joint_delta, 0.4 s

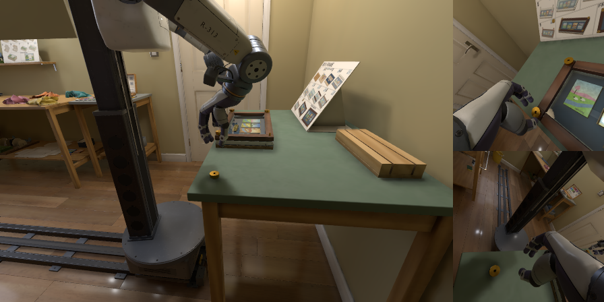R joints 51 78 -87 104 110 -73 -120, 297 -367 887, 0 1 -100, -71 71 1, 32, tips 15 23 124, 24 71 126, 6 70 125, -10 40 66, -21 39 60. L joints 55 30 -98 120 28 -115 142, 383 131 892, 0 0 -100, -62 -78 0, 33, tips 15 -23 125, 24 -71 125, 6 -71 125, -10 -41 66, -21 -39 60. Torso joints 808. Base. Camera 303 -887 1078, 4 92 -40, 100 -6 -3

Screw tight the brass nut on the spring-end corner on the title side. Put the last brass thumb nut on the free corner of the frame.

R476488487414476468363501t500500500i500500500m500501500r500500499l499500499 L498500498497498503500501t500500500i500499500m499500500r500500500l500500500 T501 B500500500
